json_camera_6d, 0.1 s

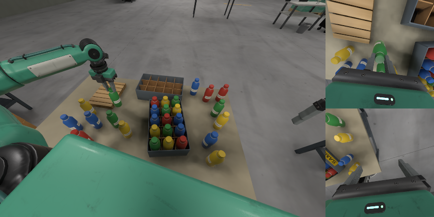R 482 52 330, 0 62 78, 95 24 -19, 110. L -289 -107 605, 1 62 78, 98 13 -11, 28. Base. Head 18 51. Camera 589, 0 -62 -78
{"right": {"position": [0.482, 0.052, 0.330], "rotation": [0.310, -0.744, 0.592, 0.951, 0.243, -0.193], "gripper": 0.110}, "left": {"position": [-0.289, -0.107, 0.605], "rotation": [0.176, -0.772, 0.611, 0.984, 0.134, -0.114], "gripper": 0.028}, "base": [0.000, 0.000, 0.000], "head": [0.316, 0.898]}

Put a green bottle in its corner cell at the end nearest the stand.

{"right": {"position": [0.482, 0.052, 0.331], "rotation": [0.310, -0.744, 0.592, 0.951, 0.244, -0.192], "gripper": 0.110}, "left": {"position": [-0.275, -0.152, 0.579], "rotation": [0.176, -0.773, 0.610, 0.984, 0.135, -0.113], "gripper": 0.000}, "base": [0.000, 0.000, 0.000], "head": [0.313, 0.898]}
